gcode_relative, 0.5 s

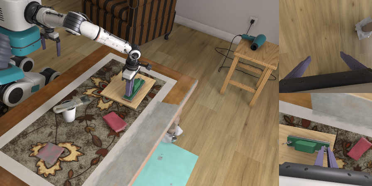R 112 -738 572, 0 0 -100, -99 -11 0, 14. L 368 58 374, 0 0 -100, 0 -100 0, 128. Base. Camera -886 -1222 1528, 70 30 -65, 48 -87 12

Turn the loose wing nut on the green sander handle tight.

T1 G91 G1 X0.3 Y0.1 Z-0.4 A0.2 B0.2 C-63.6 S12.8
